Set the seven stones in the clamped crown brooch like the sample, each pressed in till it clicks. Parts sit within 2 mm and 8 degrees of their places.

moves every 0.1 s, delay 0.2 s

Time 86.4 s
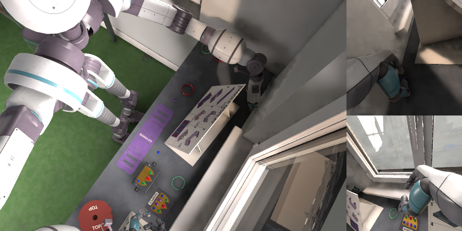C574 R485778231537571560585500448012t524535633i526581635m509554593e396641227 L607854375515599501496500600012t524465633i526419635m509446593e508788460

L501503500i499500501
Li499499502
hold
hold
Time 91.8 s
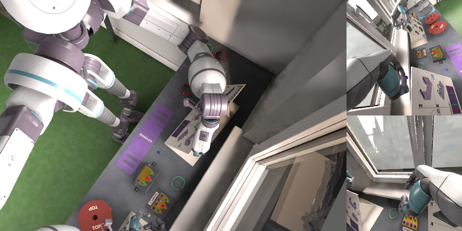C574 R485778231537571560585500448012t524535633i526581635m509554593e396641227 L528777301509599507522492597000t524457633i527431636m509445584e524774421

L459522466498505499500
L460528469498505499500
L461532472497505499500
L463538476497505499500
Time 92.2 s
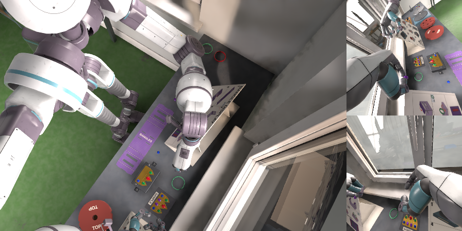C574 R485778231537571560585500448012t524535633i526581635m509554593e396641227 L508786284510599504530493595000t524457633i527431636m509445584e516779406

L466542480497505499500
L468546485497505499500
L470549489497505499500
L473551492497505499500
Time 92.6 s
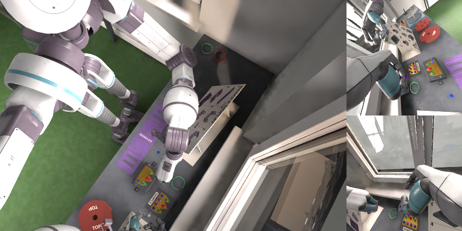C574 R485778231537571560585500448012t524535633i526581635m509554593e396641227 L494799275512599500536495593000t524457633i527431636m509445584e510785403

L475552495497505499500
L479552500497504499500
L481549503498504499500
L485540505498504499500
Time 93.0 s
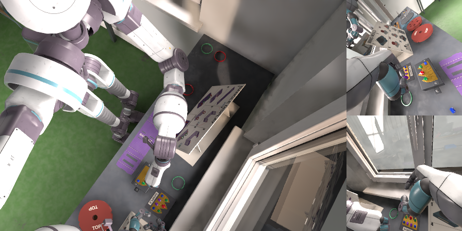C574 R485778231537571560585500448012t524535633i526581635m509554593e396641227 L483820270513599496542498591000t524457633i527431636m509445584e501793404

L489529506498503500500
L494517505
hold
hold
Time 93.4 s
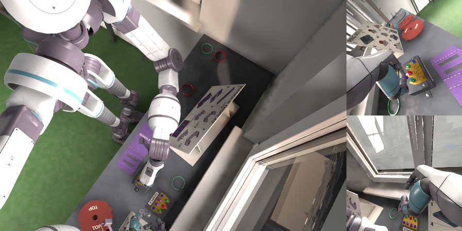C574 R485778231537571560585500448012t524535633i526581635m509554593e396641227 L475838272514599493547500588000t524457633i527431636m509445584e494799409

hold
hold
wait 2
L494500502
L487501504
